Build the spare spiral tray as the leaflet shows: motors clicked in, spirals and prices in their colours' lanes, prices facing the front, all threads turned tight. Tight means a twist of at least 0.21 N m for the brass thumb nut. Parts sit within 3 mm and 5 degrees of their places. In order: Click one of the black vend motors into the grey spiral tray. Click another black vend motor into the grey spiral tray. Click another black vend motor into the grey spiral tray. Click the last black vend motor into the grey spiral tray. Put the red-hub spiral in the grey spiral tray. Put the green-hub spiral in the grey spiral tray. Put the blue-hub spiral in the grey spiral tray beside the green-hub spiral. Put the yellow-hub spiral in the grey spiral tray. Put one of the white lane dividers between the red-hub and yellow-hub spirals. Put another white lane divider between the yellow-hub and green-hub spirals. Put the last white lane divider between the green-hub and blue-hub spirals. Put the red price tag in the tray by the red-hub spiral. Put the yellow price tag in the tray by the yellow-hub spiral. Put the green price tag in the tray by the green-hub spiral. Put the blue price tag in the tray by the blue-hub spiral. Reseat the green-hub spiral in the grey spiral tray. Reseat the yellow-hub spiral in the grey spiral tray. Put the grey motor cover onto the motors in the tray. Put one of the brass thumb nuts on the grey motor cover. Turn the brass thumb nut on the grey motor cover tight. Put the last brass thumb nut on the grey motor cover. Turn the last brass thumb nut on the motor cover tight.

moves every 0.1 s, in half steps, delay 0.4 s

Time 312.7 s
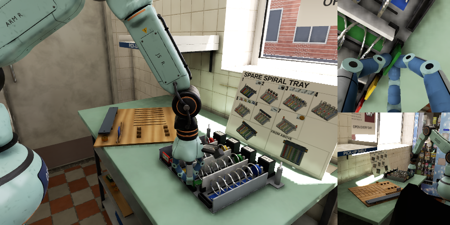C521 R514604383505600505414507449002t500488646i506505644m494505644e462470377

Rt500492502
Rt500492502i504501500m496501500
Rt500497501i505502501m495502501
Rt500501500i505503502m495503502
Rt500505499i505503502m495503502
Rt500507498i504503501
Rt500506499
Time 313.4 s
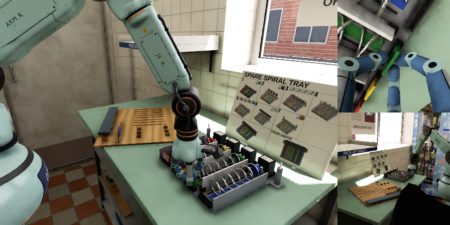C521 R514604383505600505414507449012t500482647i509505644m489506645e462470377

Rt500501500
Rt500498501
hold
Rt500498500
hold
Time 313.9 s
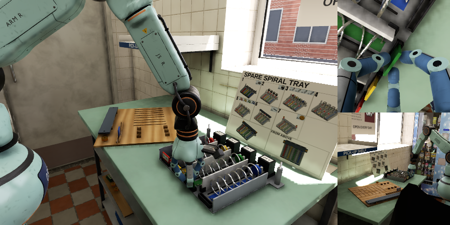C521 R514604383505600505414507449017t500487646i516509646m484509647e462470377

R500492500
R500484500
R500480500
R500480500
R500488500
hold
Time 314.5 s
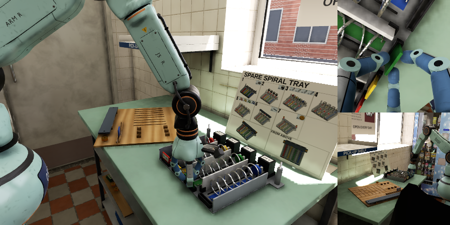C521 R514603383505600505414507449019t500485646i516510646m484509647e461470377

hold
R500486500499496502500t500503500i498498500m504498500
R500472500499490502500t500504500i496498500m505497500
R500468500498476499500t500504500
R498476499497464501500i496498500m505497499
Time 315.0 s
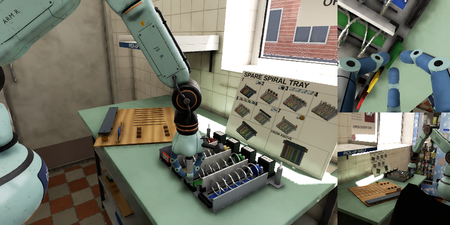C521 R514600383505600505414507449019t500485646i516510646m484509647e460467376

R500484500496452500500i496498500
R500492500496444500500t500503499i497498499m504497498
R498494499495440502500t500510495i489493493m512493493
R498494499495438502500t500503499i497498499m503498499
R498496499495438502500t500497502i501500502m498502502
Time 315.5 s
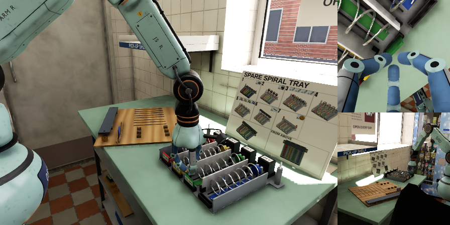C521 R514594383503600504427505432009t500489646i512507646m489506647e457464376

R498500499496442503500t500496502
R498506499496450503500
R498514499497462501500
R500522500500474500500m499500500
R500526500500486500500
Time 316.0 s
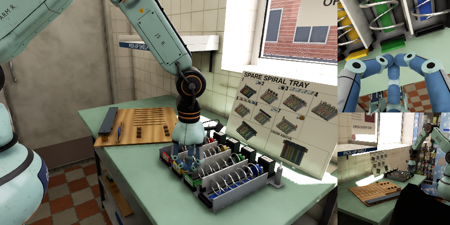C521 R514592383501600501475501403003t500491646i509505646m492505646e457464377

R500516500
R500506500
hold
hold
R500502500
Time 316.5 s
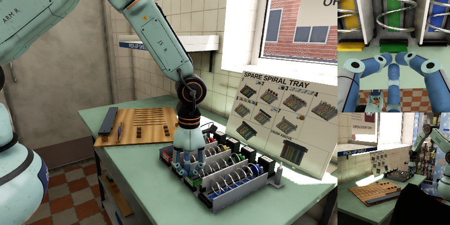C521 R513597382500600500502500400006t500489647i510505647m491505646e459466378

R501506498
R501510498
R501510498
R498508499
R498506499
R500500500
hold
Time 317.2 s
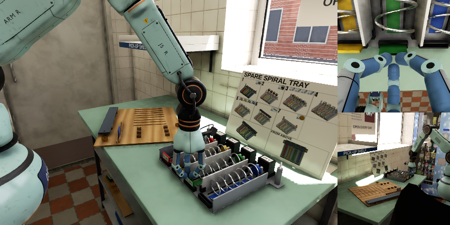C521 R513599382500600500502500400006t500489647i510505647m490505646e460468378

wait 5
R499502502i500500499
hold
R502502501
R505502503
Ri500500501
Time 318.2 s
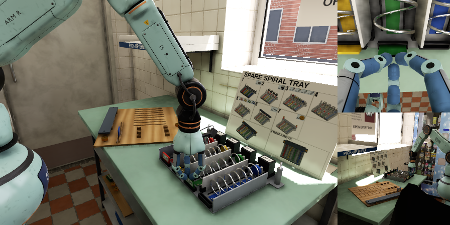C521 R513599382500600500502500400006t500489647i510505647m490505646e460468378

R502502501
R502500501
R500496500
R500492500
R500484500
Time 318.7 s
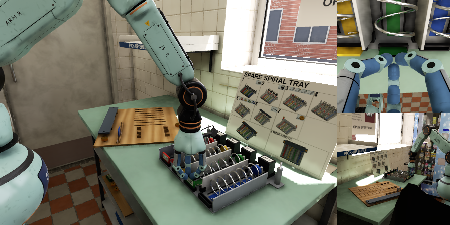C521 R514600383500600500502500400006t500490646i510505646m490505646e460469378

R500480500
R500486500
hold
hold
hold
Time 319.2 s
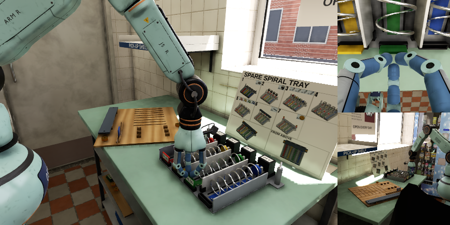C521 R514597383500600500502500400006t500489647i510505647m490505646e459467378

R498486504500496500500t500494500i505503500m495503500
R494474508500488500500t500491500i508505500m492505500
R486476515499476502500m493504500
R480484524499464502500
R476492531498452499500
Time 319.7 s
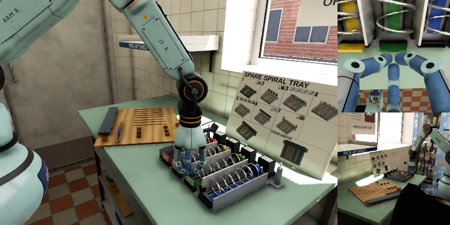C521 R514596383500600500502500400006t500489647i510505647m490506646e459466378

R472498535498446499500
R468500540497440501500
R466502544499436502500
R465500545499434502500
R466500544496434503500
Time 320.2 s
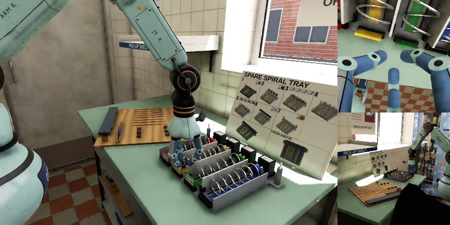C521 R509591389500600499533498406023t500480647i517510647m483510646e454462380

R464502543496434503500
R466502544499434502500
R465500545499434502500
R464500543498434504500
R464500543498434504500
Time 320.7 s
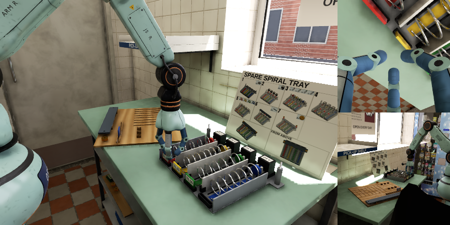C521 R500591400500600496581498442024t500480647i518510647m483510646e450459387

R466500544498434504500
R465500545496434503500
R466502544496434503500
R464502543498434504500
R464500543497434505500
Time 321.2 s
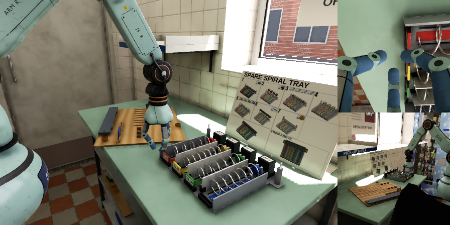C521 R491591411501600495600499494024t500480647i518510647m483510646e445457394

R466500544497434505500
R465500545497434505500
R463500544497434505500
R464500543498434504500
R466502544499434506500
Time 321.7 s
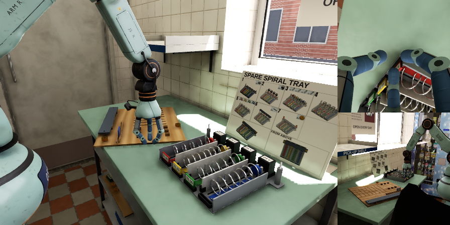C521 R480591423501600493581503559024t500480647i518510647m483510646e440456401

R466502544499434506500
R466500544497436505500
R464500543497434505500
R464500543497434505500
R466500544497434505500
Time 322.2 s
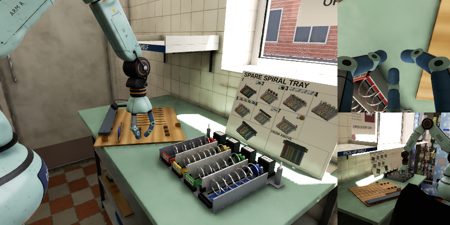C521 R471592435501600491530508595024t500480647i518510647m483510646e435456408

R466500544497434507500
R464502543498434508500
R464502543498434508500
R466500544497436507500
R465500545497434507500
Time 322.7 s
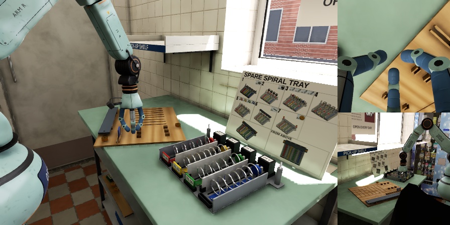C521 R461592447502599490469510594024t500480647i518510647m483510646e430456415

R466500544498434508500
R464502543498436508500
R464502543498436508500
R468500540498438508500
R471500537498444508500
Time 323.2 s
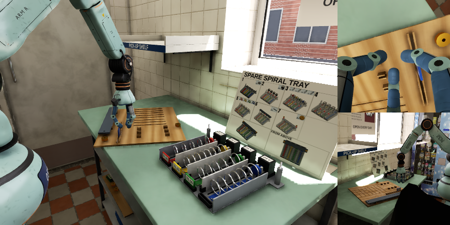C521 R451592459502599488419509558024t500480647i518510647m483510646e425458422

R475508530499452506500
R479516525499460506500
R486522515498472504500
R493524505499486502500
R497516501
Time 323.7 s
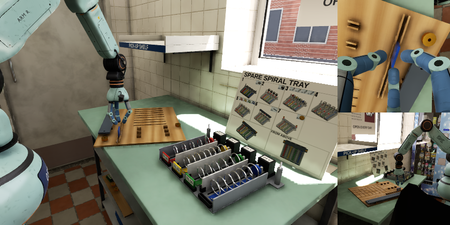C521 R443592468502599487401503510024t500480647i518510647m483510646e420461428

R500506500500498500500
hold
hold
hold
R498504499
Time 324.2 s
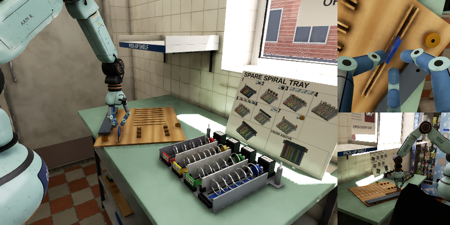C521 R440597472502599486401500488024t500480647i518510647m483510646e419465432

R498510499
R501512498
R501512498
R501510498
R501510498
R500512500
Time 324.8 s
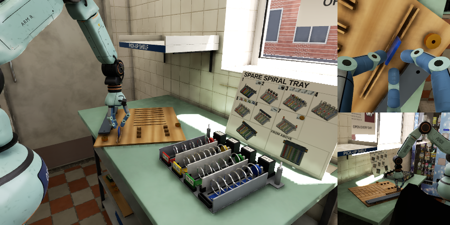C521 R440598471502599486401500487024t500480647i518510647m483510646e420466432

R500512500
R501510498
R501508498
hold
R500500500
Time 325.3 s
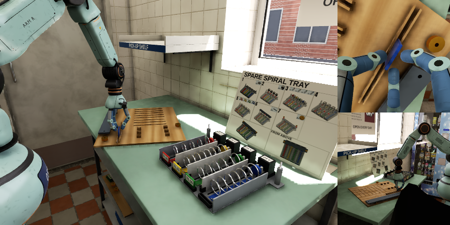C521 R440601471502599486401500488024t500480647i518510647m483510646e420468433

hold
Rt500504500i496498500m503498500
Rt500505500i495497500m504498500
Rt500505500i495497500m504498500
Rt500505500i495497500m504498500
Rt500505500i495497500m504497500
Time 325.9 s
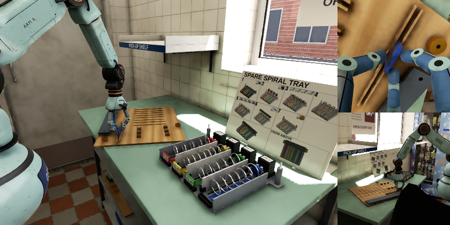C521 R440603471502599486401500487024t500480647i518510647m483510646e421468434

Rt500505500m504497500
Rt500501499i497499498m501499499
Rt500505497i493496495m506497496
Rt500509494i489493492m510494493
Rt500511494i489492493m511493493
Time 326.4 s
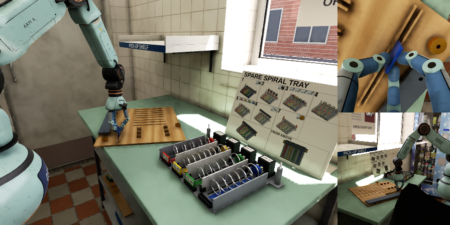C521 R440603471502599486401500487011t500487647i511507647m488507647e421468434

Ri492492495m508493495
R500488500i493492496
R500472500i491493494m508494495
R503458493501510498500
R510450485502524496500
